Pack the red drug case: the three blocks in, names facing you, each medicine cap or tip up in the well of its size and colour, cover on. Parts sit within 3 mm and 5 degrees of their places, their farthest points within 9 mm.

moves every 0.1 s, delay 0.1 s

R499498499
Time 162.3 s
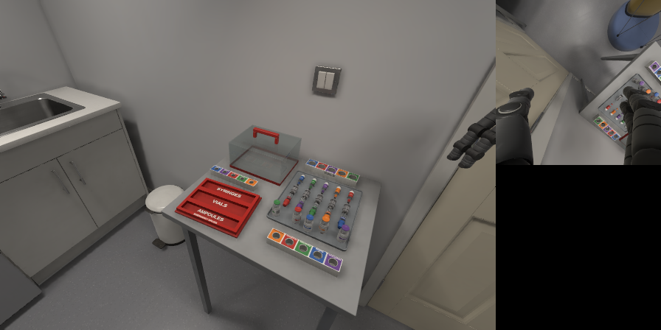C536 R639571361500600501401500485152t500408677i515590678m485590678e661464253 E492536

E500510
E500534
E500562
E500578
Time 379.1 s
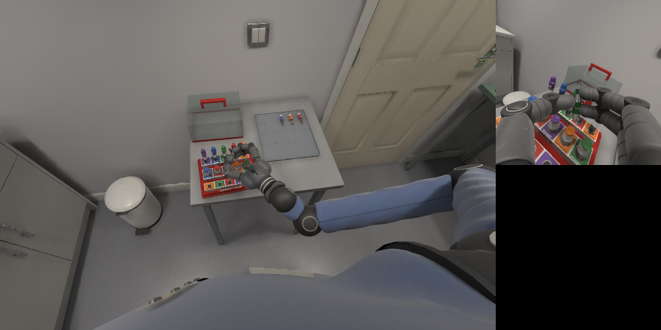C557 R484672372439515578574477563006t500483659i515510660m485513660e643632319 E492557

R473522460499501522500e471545474
R474524467500500513500e472536480
R479523479e478524488
R487516491e487512495
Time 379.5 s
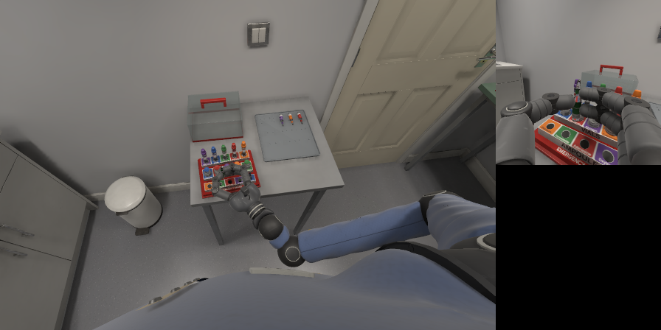C557 R475681359437500578578499563006t500483659i515510660m485513660e631650309 E492557

R493510497500500500500e494505499
R497505501
R499504500
R499504499
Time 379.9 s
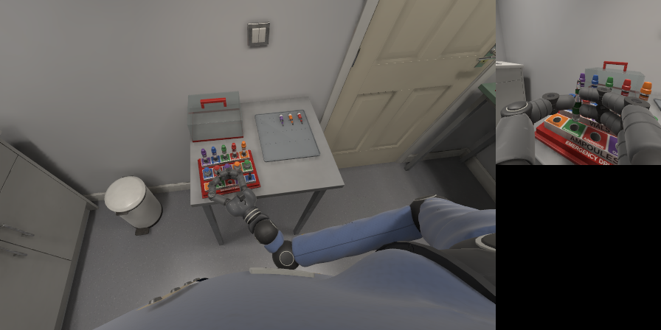C557 R472685358438500578578499562006t500483659i515510660m485513660e627654307 E492557

R499503499
R499501499
R499501499
hold
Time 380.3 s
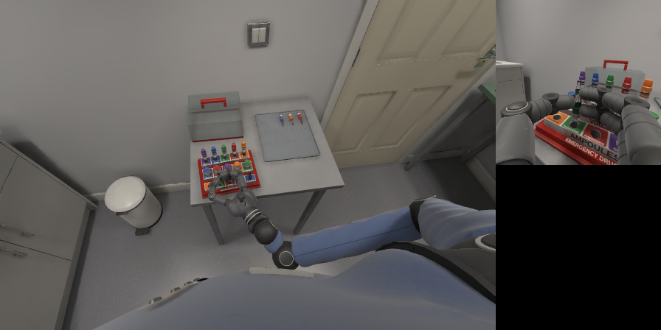C557 R472687358437500578578499563006t500483659i515510660m485513660e627654307 E492557

hold
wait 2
R499501498499501499500
R498503498
R498504498
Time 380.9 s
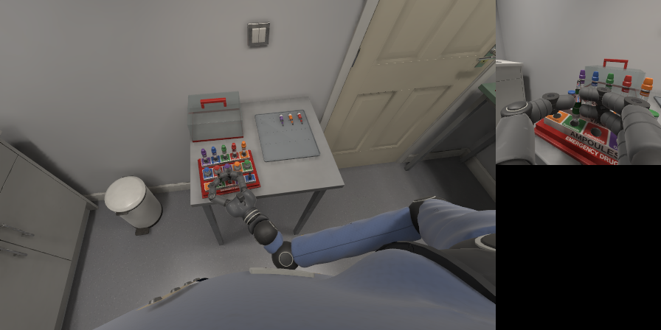C557 R472688357438501578578499562006t500483659i515510660m485513660e627655307 E492557

R499504499
R499504499
R499504498
R499504498
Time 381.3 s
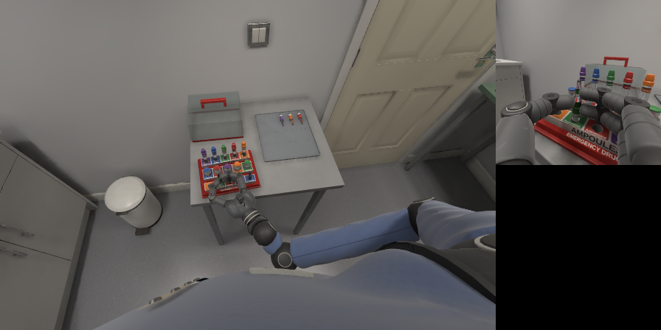C557 R472690357438501579579499562006t500483659i515510660m485513660e626656306 E492557

R499504499
R499504499
R500504499
hold
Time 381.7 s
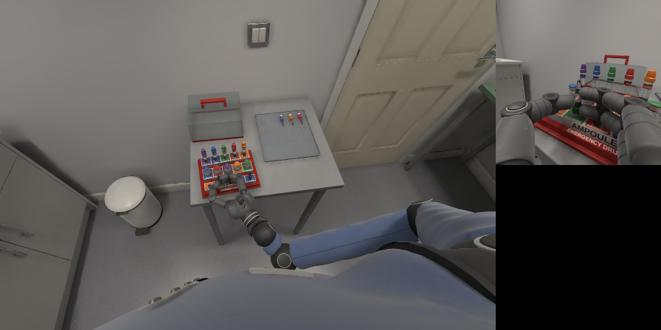C557 R472692357438501579579499562006t500483659i515510660m485513660e625656305 E492557

hold
hold
R499500499t500502499i500499500
Rt500501500i500499500m500499500
R499500499t500499500i500501500m500501500
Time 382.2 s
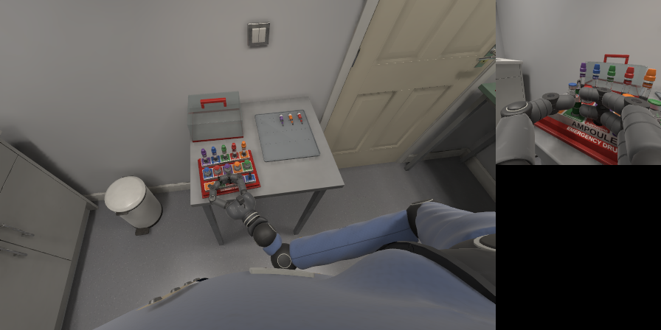C557 R472693357438501579579499562006t500483659i515510660m485513660e625657305 E492557

Rt500497500i500503500m500503500
R499499499t500496500i500504500m500505500
Rt500494500i500509500m500508500
R502497496t500497500m500507500e503497502
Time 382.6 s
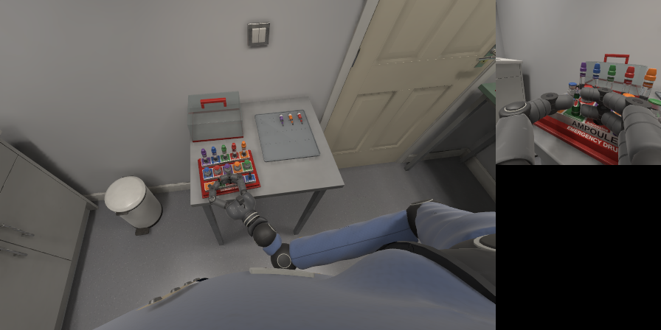C557 R472693357438501579579499562011t500480659i515512660m485515660e625657305 E492557

R506495491m500506500e507496499
R517492480500500499500m500502500e518493491
R530489473500500497500i500501500m500499500e529487485
R542488483501500491500t500501500e541472492
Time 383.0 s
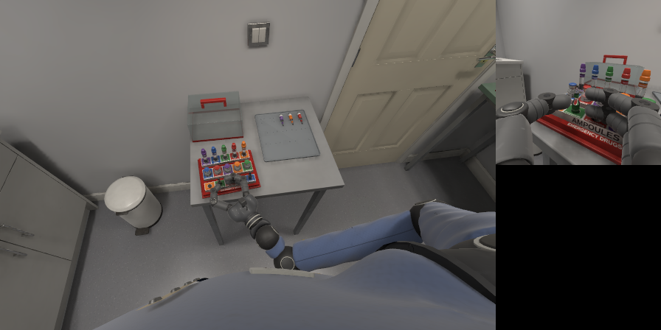C557 R474691355438501579579499562021t500477659i515520660m485522660e629655304 E492557

R548489501503499484500e548458502
R544492516504497477500e547450511
R536494524504496473500e541449515
R530495526503494470500e536447517
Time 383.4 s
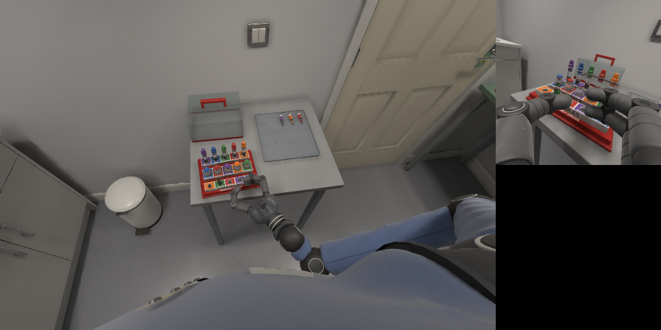C557 R494688353439513578575479563019t500478659i515520660m485521660e646640304 E492557

R528496526503492469500e533444518
R526497527503491470500e530443518
R525497528503489471500e527444515
R523497528502488471500e527449506
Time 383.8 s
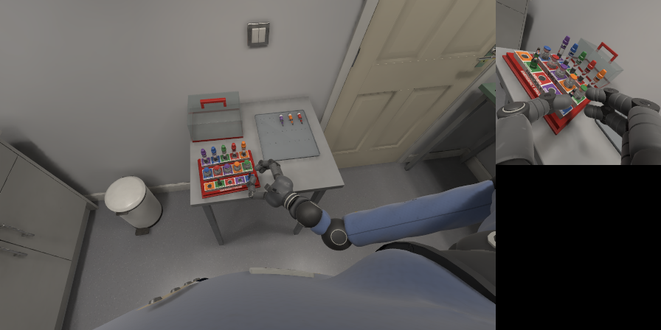C557 R507687364442535573552447567019t500478659i515520660m485520660e659619311 E492557

R523498528501487472500e523452504
R522498528501486473500e518451510
R521499528500485474500e512452516
R520499528499484476500e506456518
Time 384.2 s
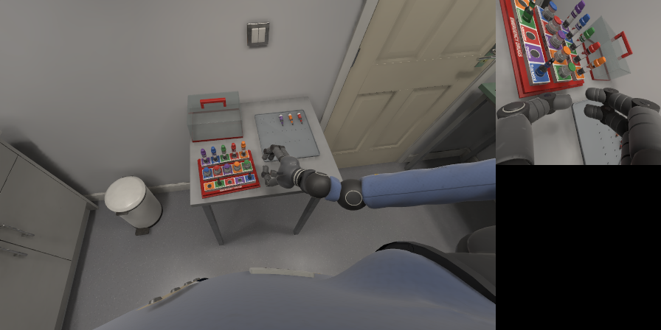C557 R517687376448555565514431571019t500478659i515520660m485520660e667600315 E492557

R521500528499483476500e502461520
R521500529498481476500
R520500530498480476500
R521500532497479477500
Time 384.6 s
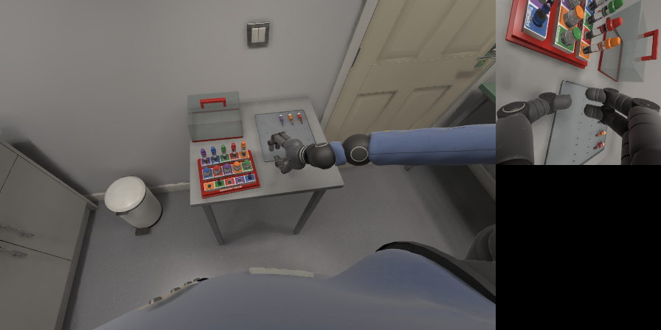C557 R526688388456572553472432568019t500478659i515520660m485520660e668584322 E492557

R521501533496477477500
R520500534495476478500e477475536
R519500534494476479500
R518501533494476480500
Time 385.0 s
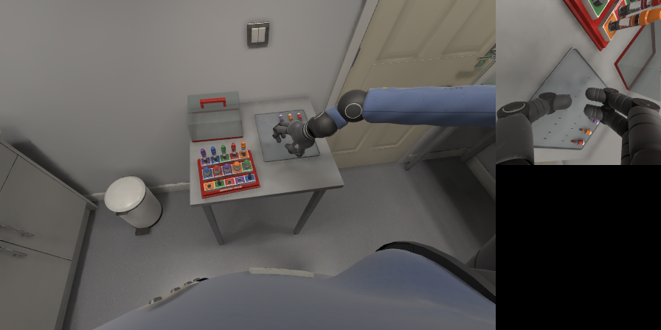C557 R536688402466586538432450554019t500478659i515520660m485520660e662575334 E492557

R517502533493475481500
R516502534492474483500
R516502535491473484500e459484540
R517503537491474486500e455485540
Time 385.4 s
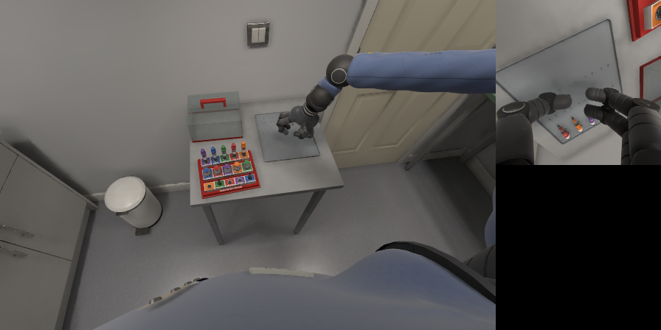C557 R545690416480596520407475526019t500478659i515520660m485520660e650568348 E492557

R517503541491475488500e453488538
R519505544492479490500e453493534
R520508548494486493500e455498530
R518510544497492496500
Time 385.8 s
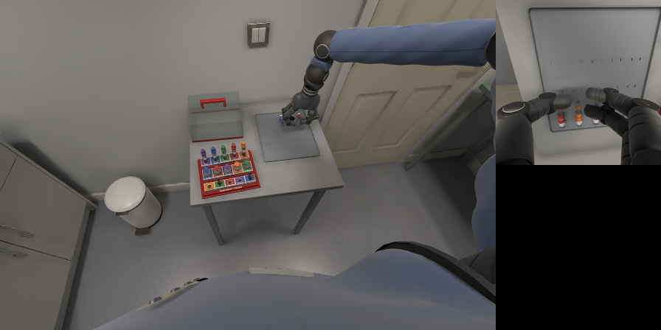C558 R553692431492600504400492496019t500478659i515520660m485520660e632562362 E492557

R513513532
R508512518
R502510506
R499506500
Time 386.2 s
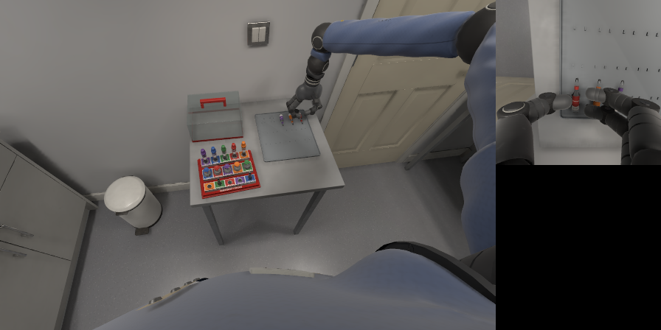C558 R561697447496600499401496486019t500478659i515520660m485520660e622563368 E492557

R498503499
hold
hold
hold
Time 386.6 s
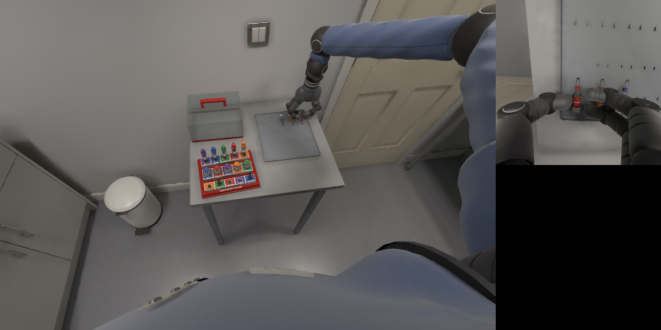C558 R561699448496600500401496486019t500478659i515520660m485520660e621564369 E492557

hold
R499501499500500501500
R499503499499499502500
R499504498
R499504499500500500500
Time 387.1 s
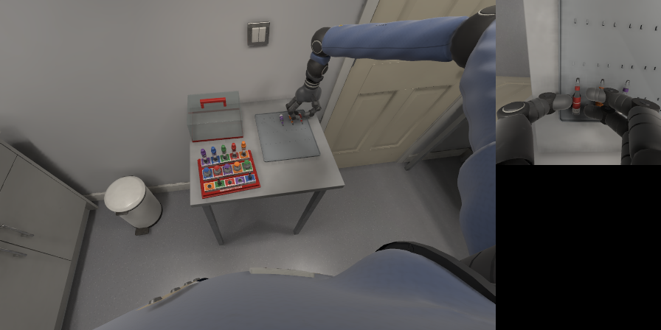C558 R561700448495600499401495486019t500478659i515520660m485520660e621565368 E492557

R499504499
R499504499
R499504498
R499504498
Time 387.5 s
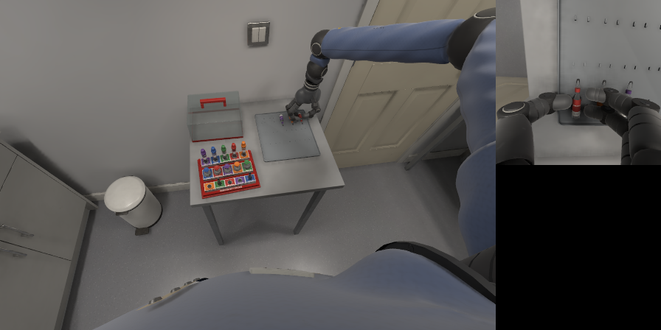C558 R561702448495600499401495486019t500478659i515520660m485520660e621567369 E492557

R499502499
hold
R499498499
hold
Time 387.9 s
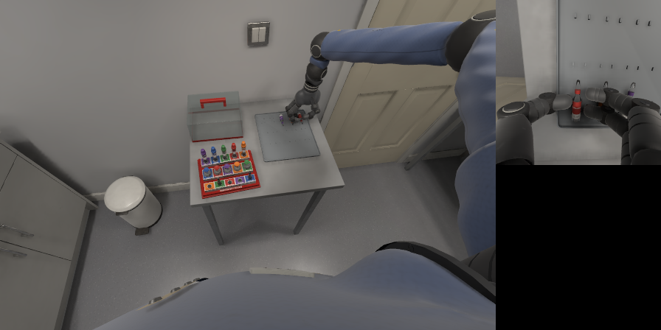C558 R561704448495600499401495486019t500478659i515520660m485520660e620568369 E492557

Rm500501501
hold
hold
hold
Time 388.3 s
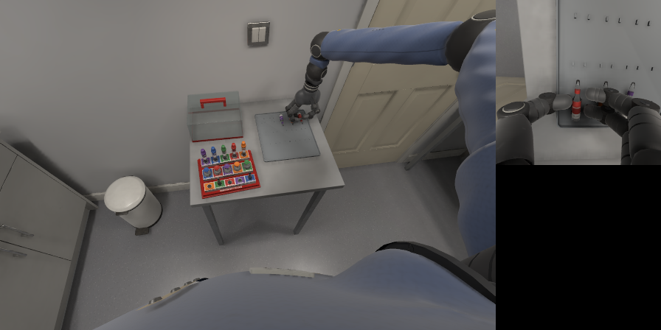C558 R561704448495600499401495486019t500478659i515520660m485520660e620567369 E492557

Rt500505500i500495500m500495500
hold
Ri500495500m500495500
Rt500504500i500495500m500495500
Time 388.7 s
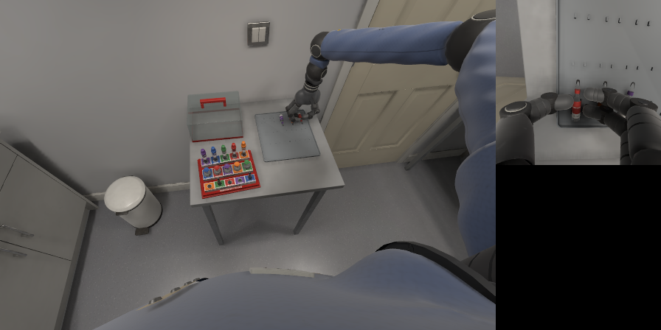C558 R561704448495600499401495486013t500482659i515517660m485517660e620567369 E492557

Rt500498500i500495500m500495500
Ri500495500m500495500
Ri500495500m500495500
Ri500495500m500495500
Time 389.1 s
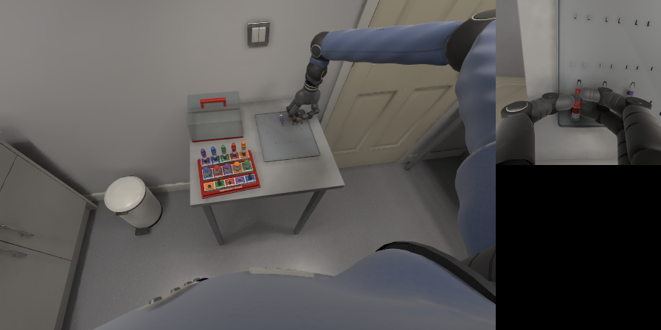C558 R561703448495600499401495486007t500482659i515511660m485512660e620567369 E492557

Rt500503499i500500499m500499499
Rt500505498i500500499m500499498
hold
Rt500505498i500498499m500496498
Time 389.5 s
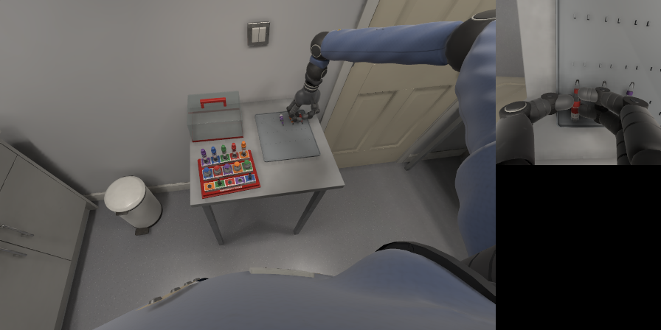C558 R561703448495600499401495486005t500482659i515509659m485511660e621567369 E492557

Rm500496499
hold
hold
R499495498
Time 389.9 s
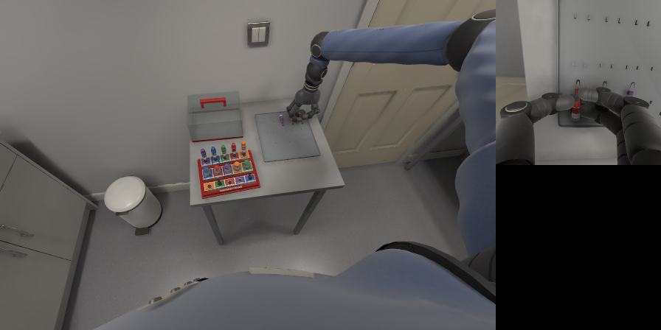C558 R561703448495600499401495486005t500482659i515509660m485512660e620567369 E492557

R498490496
R489479487501501500500
R478472475501503501500
R471472465504511503500
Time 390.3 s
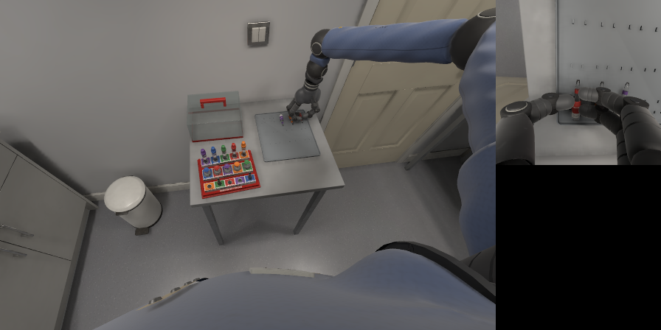C558 R559700446495600500401495486005t500482659i515509660m485512661e623565367 E492557

R467476461508519505500
R470482463510526509500e536506475
R473486467510529512500
R475489469510530514500
